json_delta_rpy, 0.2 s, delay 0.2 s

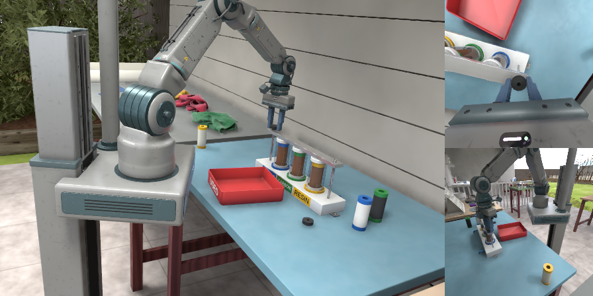R 445 429 175, -1 0 -100, -74 67 1, 31. Base. Camera 240 -913 557, 1 94 -34, 100 1 7

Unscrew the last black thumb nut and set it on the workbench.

{"arm": {"rotation": {"roll": 0.2, "pitch": 0.1, "yaw": 23.8}, "grip": 0.25}}
